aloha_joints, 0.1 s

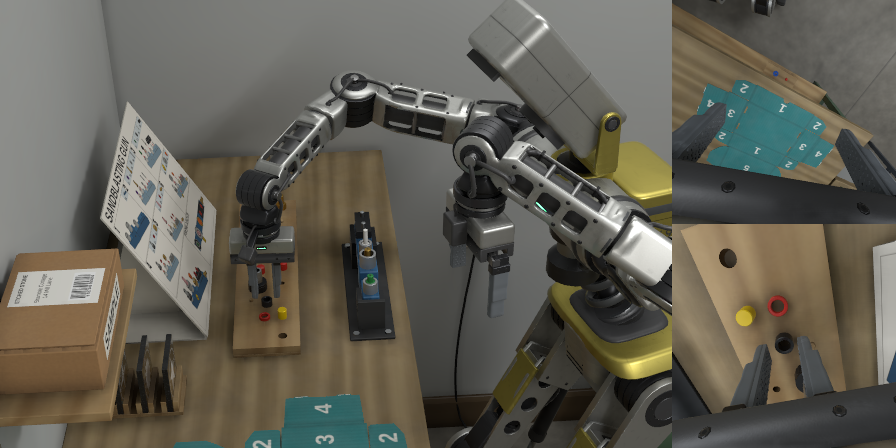R joints 102 36 -110 79 -78 79 -32, 527 -214 54, 0 1 -100, 95 -31 0, 28. L joints 147 52 -107 96 128 -115 47, 350 270 355, 0 0 -100, 0 100 0, 110. Torso joints 375. Camera 891 1368 1244, -25 -80 -55, -95 32 -3
[2.568, 0.909, -1.874, 1.669, 2.234, -2.002, 0.815, 1.00, 1.772, 0.633, -1.915, 1.382, -1.363, 1.379, -0.557, 0.25, 0.375]

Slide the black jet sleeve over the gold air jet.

[2.568, 0.910, -1.873, 1.670, 2.234, -2.002, 0.815, 1.00, 1.751, 0.634, -1.921, 1.386, -1.377, 1.358, -0.552, 0.25, 0.375]
